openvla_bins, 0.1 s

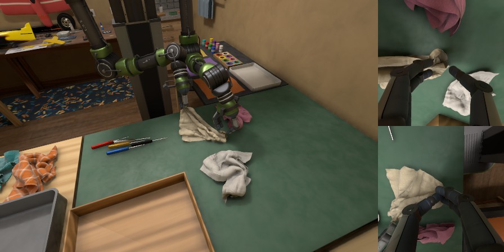R -24 -100 832, 4 72 70, -29 -66 69, 0, tips 0 -4 144, 12 -2 146, -12 5 147. L 157 11 750, 4 72 69, 73 46 -51, 30, tips 0 24 145, 12 -23 147, -12 -23 146. Base. Camera 600, -4 -71 -70

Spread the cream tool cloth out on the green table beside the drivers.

124 122 125 128 128 128 0 128 128 128 128 128 128 128 128 128 126 125 129 128 128 128 61 128 128 128 128 128 128 128 128 128 128 128 128
